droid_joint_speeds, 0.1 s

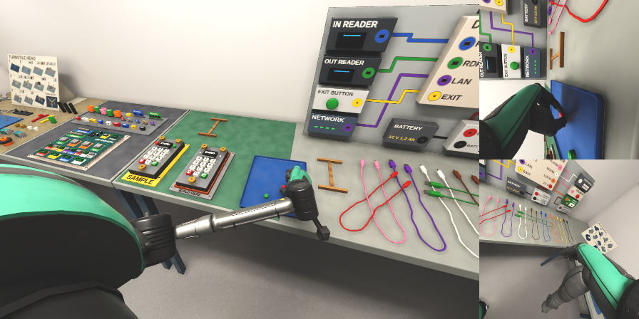R joints 118 106 -67 134 -89 103 -137, 289 -398 362, -1 1 -100, 94 -34 -1, 96, tips 15 -12 123, 21 106 124, 4 106 125, -13 107 122, -28 104 102. L joints 29 25 -48 102 -19 -82 17, 536 168 19, 25 64 -72, -95 30 -7, 2, tips 15 -35 124, 16 -58 125, 7 -44 64, -10 -42 57, -22 -41 52. Torso joints 321. Base. Camera 96 47 505, 64 43 -64, 54 -84 -3

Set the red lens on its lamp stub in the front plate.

[0.00, -0.01, 0.00, -0.01, -0.01, 0.00, 0.00, 0.00, 0.000, 0.000, 0.000, 0.000, 0.000, 0.000, 0.000, 0.000, 0.000, 0.000, 0.000, 0.000, 0.000, 0.000, 0.000, 0.01, -0.02, -0.01, -0.04, -0.01, 0.02, 0.01, 1.00, 0.000, 0.000, 0.000, 0.000, 0.000, 0.000, 0.000, 0.000, 0.000, 0.000, 0.000, 0.000, 0.000, 0.000, 0.000, 0.000, 0.000, 0.000, 0.00]
